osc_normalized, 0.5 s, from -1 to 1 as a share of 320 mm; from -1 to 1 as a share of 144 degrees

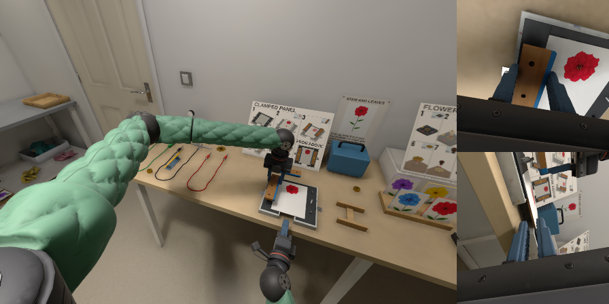R 617 30 25, 100 6 -1, 1 0 100, 12. L 794 118 65, 0 0 -100, 5 -100 0, 41. Base. Head 25 35. Camera 141 40 663, 74 35 -58, 42 -91 0

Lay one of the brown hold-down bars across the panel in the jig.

[0.000, 0.000, 0.000, 0.000, 0.000, 0.000, 0.78, -0.001, 0.002, -0.017, 0.000, 0.000, 0.000, 0.45, 0.000, 0.000, 0.000, 0.000, 0.000]
